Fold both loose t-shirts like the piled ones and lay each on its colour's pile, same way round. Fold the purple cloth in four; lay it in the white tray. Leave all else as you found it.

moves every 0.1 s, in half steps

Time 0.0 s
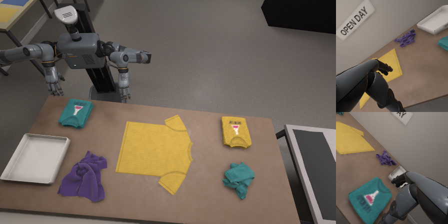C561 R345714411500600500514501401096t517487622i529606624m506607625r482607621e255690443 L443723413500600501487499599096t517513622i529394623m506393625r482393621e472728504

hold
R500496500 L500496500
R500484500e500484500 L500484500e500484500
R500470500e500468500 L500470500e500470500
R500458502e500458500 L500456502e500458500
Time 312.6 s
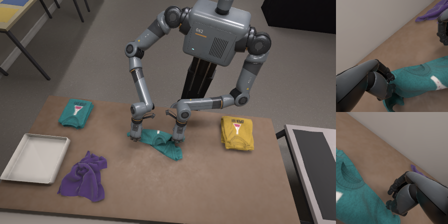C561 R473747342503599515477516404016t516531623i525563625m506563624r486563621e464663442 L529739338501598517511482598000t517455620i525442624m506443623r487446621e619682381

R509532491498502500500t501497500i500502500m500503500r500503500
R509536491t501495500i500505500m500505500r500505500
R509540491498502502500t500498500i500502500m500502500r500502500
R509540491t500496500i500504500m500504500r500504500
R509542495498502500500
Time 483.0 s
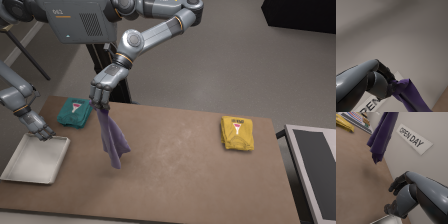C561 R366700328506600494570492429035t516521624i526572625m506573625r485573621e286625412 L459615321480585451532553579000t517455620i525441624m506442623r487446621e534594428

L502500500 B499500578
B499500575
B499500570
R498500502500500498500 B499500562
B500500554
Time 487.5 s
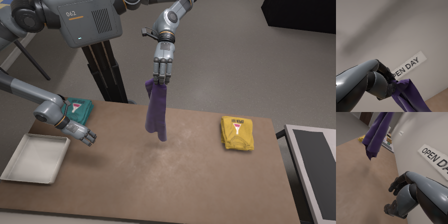C561 R412700322508600496590491457035t516521624i526572625m506573625r485573621e311625372 L502615347498585447503553585000t517455620i525441624m506442623r487446621e535595478

hold
hold
hold
hold
hold
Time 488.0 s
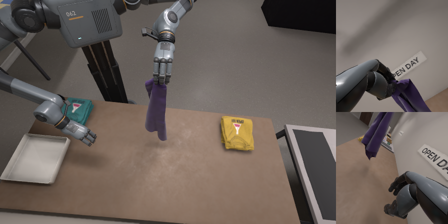C561 R412700322508600496590491457035t516521624i526572625m506573625r485573621e311625372 L502615347498585447503553585000t517455620i525441624m506442623r487446621e535595478

hold
hold
hold
hold
hold
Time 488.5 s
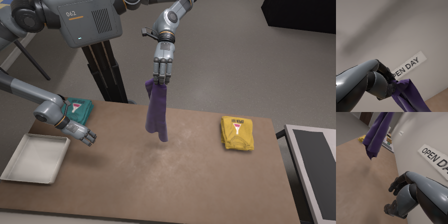C561 R412700322508600496590491457035t516521624i526572625m506573625r485573621e311625372 L502615347498585447503553585000t517455620i525441624m506442623r487446621e535595478

hold
hold
hold
hold
hold
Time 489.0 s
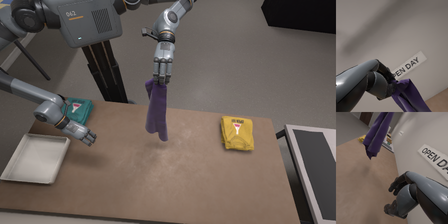C561 R412700322508600496590491457035t516521624i526572625m506573625r485573621e311625372 L502615347498585447503553585000t517455620i525441624m506442623r487446621e535595478

hold
hold
hold
hold
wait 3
R506496499504504496500 L500500500500498500500
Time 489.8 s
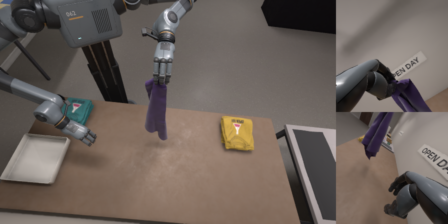C561 R412700322508600496590491457035t516521624i526572625m506573625r485573621e311625372 L502615347498585447503553585000t517455620i525441624m506442623r487446621e535595478

R512494497509508495500 L500500498500496500500
R520490498513514491500 L499500494500492500500
R527486497518518488500i500499500 L499498492500490500500
R529484497520520488500 L501498492500490500500
R531484496518520488500t500501500m500499500r500499500 L501500492500490500500
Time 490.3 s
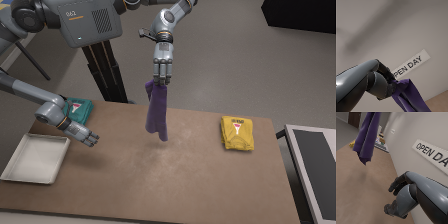C561 R418697322517598508583490445034t516521624i526572625m506573625r485573621e313628371 L502615346501585447497553585000t517455620i525441624m506442623r487446621e536598475

R530482498518520486500 L501500494500490500500
R530482500520520486500 L499500494498490500500
R530482498520520488500 L499500492498490498500
R532480498518520488500i500499500m500499500r500499500 L499502492500490500500
R532480498518520488500 L501500492500490500500
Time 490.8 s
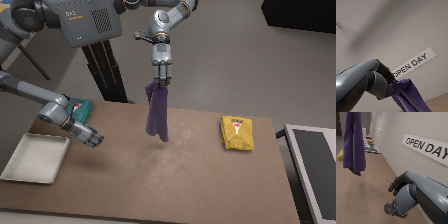C561 R426693322529594519571492430033t517522624i526572625m506572625r485572621e317635371 L502615344506585447490553584000t517455620i525441624m506442623r487446621e536602470

R532482498518520488500t500501500 L501498492500490500500
R532480500518520486500 L499498492500490500500
R532480500518520486500i500499500m500499500 L499500492500490500500
R534480500518520486500 L501500490500490500500
R534480500518518486500 L501500490500490500500
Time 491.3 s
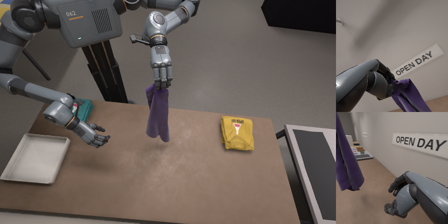C561 R437687321546584528554498416031t517523624i526570625m506570625r485571621e322643373 L502615341511585448481553583000t517455620i525441624m506442623r487446621e536605465

R534478502514516482500 L499498490500490500500
R534478502511514477500 L499498490500488498500
R534478504511514475500 L499500490500486500500
R536476504511514473500 L499500490500486500500
R538476506509514473500 L501500490500486500500
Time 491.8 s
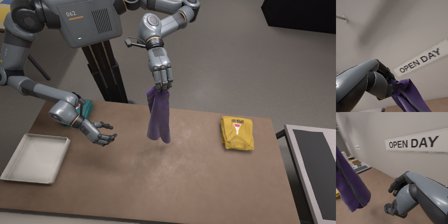C561 R447680322567569529541498409030t517523624i526570625m506570625r485571621e328652377 L502615338517585450472553580000t517455620i525441624m506442623r487446621e536608457

R537476508509514475500 L501500490500488500500
R539474509509514475500 L501500490500488500500
R539474509511512475500 L503498490500486500500
R539474509511512475500 L501498488500486500500
R539474509509514475500 L499500488500488500500
